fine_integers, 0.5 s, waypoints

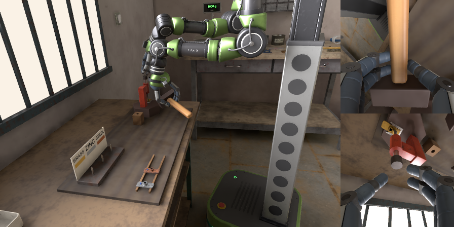R 549 199 1025, 26 33 -91, -78 62 0, 29, tips 0 -23 145, 12 23 147, -12 23 146. L 357 269 919, -30 -33 -90, 61 66 -44, 20, tips 0 22 145, 12 -17 146, -12 -14 145. Base. Camera -143 1094 1300, 48 -77 -42, -86 -51 -6
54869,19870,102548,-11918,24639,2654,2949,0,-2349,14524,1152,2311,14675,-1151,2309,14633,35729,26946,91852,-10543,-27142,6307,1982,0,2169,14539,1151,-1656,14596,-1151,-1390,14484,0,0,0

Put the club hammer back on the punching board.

54867,19840,102580,-11917,24636,2655,2977,0,-2344,14518,1151,2343,14680,-1152,2322,14627,34859,29501,86537,-15186,-25528,3853,512,0,-1252,12766,1152,629,13580,-1152,608,13385,-4,7,1
